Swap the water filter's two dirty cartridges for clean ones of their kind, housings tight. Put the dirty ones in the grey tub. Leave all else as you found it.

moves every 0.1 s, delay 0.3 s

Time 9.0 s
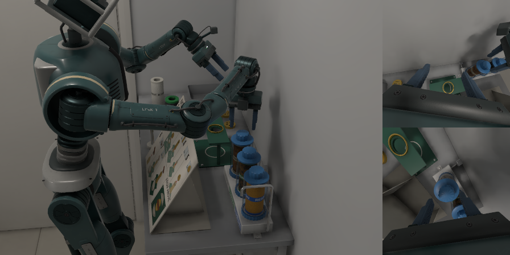C531 R541709595500600500597500476062e500665534 L529687652569569481473500404077e442693698

R501521499
R500513500
hold
hold
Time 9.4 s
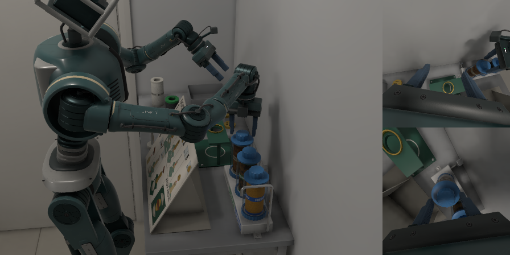C531 R542716594500600500597500476062e499669533 L529687652569569481473500404077e442693698

R500499500501500500469
hold
R500500500500500500500
hold
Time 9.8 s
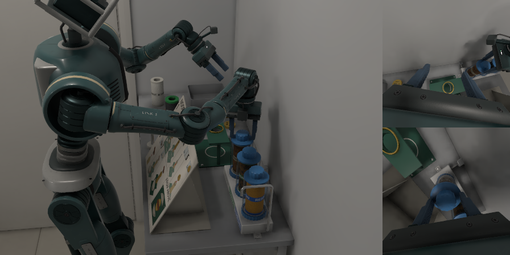C531 R542719595500600500597500476062e499670533 L529687652569569481473500404077e442693698

hold
hold
hold
hold
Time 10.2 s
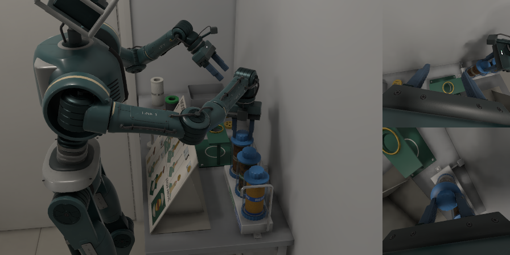C531 R542719595500600500597500476043e499670533 L529687652569569481473500404077e442693698

R501500500500476500500e502494499
R501500500500453500500
R501500500500440501500
R501500500500439501500
R501500500500440501500
R500500500499441501500e502492500
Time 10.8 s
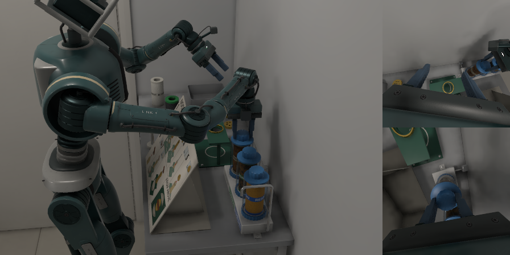C531 R542718595501600500599499517043e499669533 L529687652569569481473500404077e442693698

R500500500499441501500
R500500500499440502500
R500500499499440502500
R500500499498440501500
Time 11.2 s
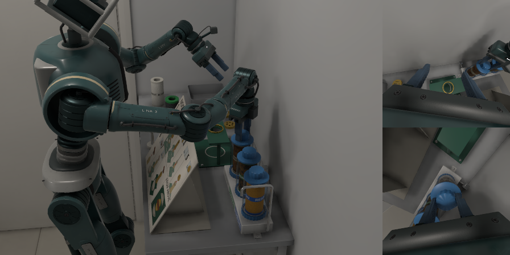C531 R542718595501600501552499585043e500667532 L529687652569569481473500404077e442693698

R500500499498441501500e501493502
R500500499498440501500
R501500499498440501500
R501500499498440501500
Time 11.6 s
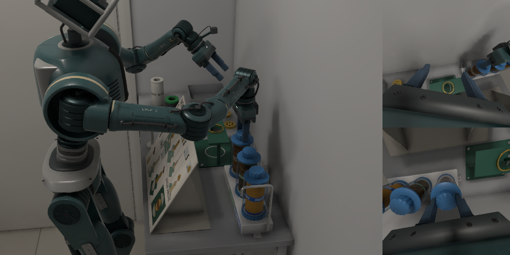C531 R542718595501600502470499595043e500666531 L529687653569569481473500404077e442693698

R501500499498440500500e501494503
R501500499498441500500
R501500499499441500500
R501500499499441500500
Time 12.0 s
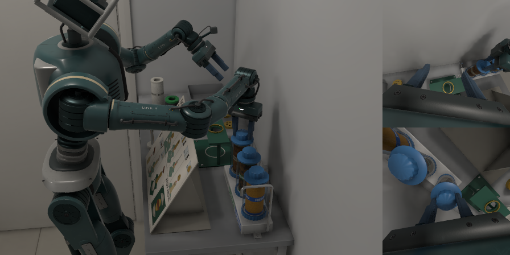C531 R542718595500600501408500540043e501664531 L529686653569569481473500404077e442693698

R501500499499441500500e501496502
R501500499499441500500
R501500499499440500500
R501500499499441500500
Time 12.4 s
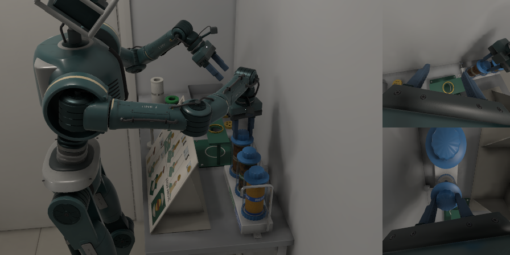C531 R542718595500600501409501458043e501663531 L529687653569569481473500404077e442693698

R501500499499440500500e501493501
R501500499499444500511
R501500499499463500500
R500500500499485500500
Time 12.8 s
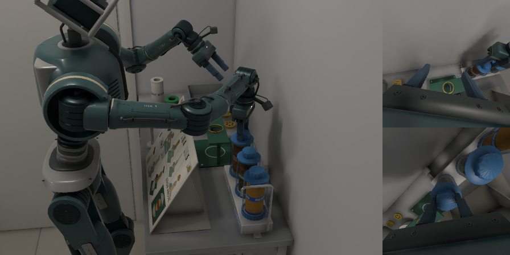C531 R542718595500600501471501404043e501662531 L529687652569569481473500404077e442693698

hold
R500500501500504500500 L500500500
R500500500500525500500
R500500500500547500500
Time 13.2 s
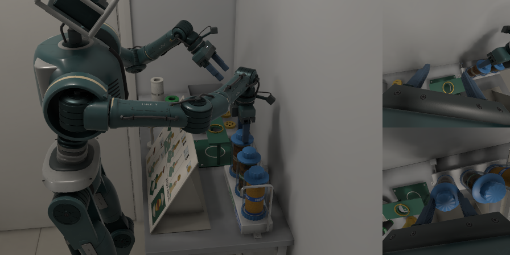C531 R542718594500600500514500401054e501660531 L529687652569569481473500404077e442693698

R500500500500559499500
R500500500500561499500e500501500
R500500500500562499500
R500500500500561500500
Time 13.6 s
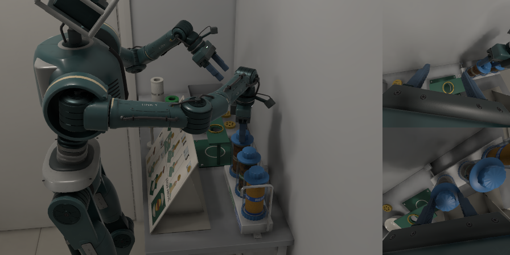C531 R542718595500600500471500404054e501661531 L529687652569569481473500404077e442693698

R500500500500562500500
R500500500500561499500e500501500
R500500500500561499500
R500500500500562499500
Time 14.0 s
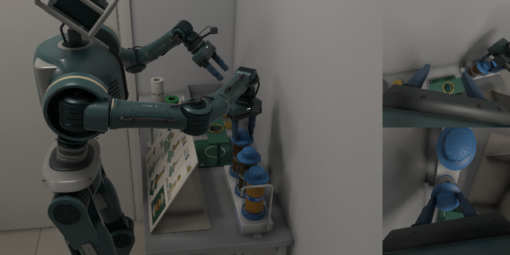C531 R542718595500600500408500461054e501662532 L529687652569569481473500404077e442693698

R500500500500562499500
R500500500500561499500e500502501
R500500500500561500500
R500500500500561500500
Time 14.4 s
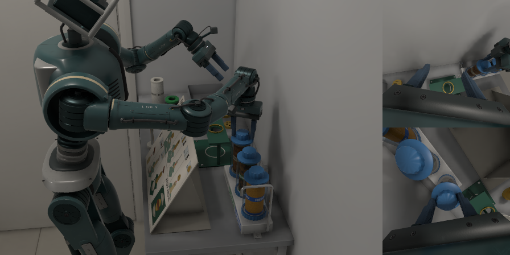C531 R542718595500600500411500545054e501663532 L529687652569569481473500404077e442693698

R499501500500562499500e500503501
R500500500500561499500
R500499500500561499500
R500500500500561499500
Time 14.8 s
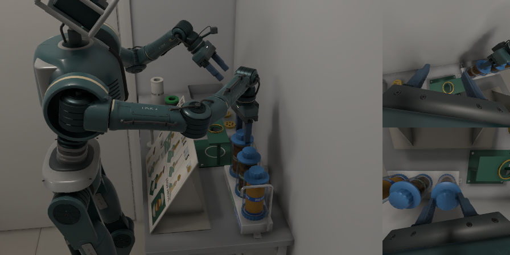C531 R542718595500600500478500598054e500665532 L529687652569569481473500404077e442693698

R500501500500560499500e499503499
R500500500500560499500
R500500500500562499500
R500500500500558499478
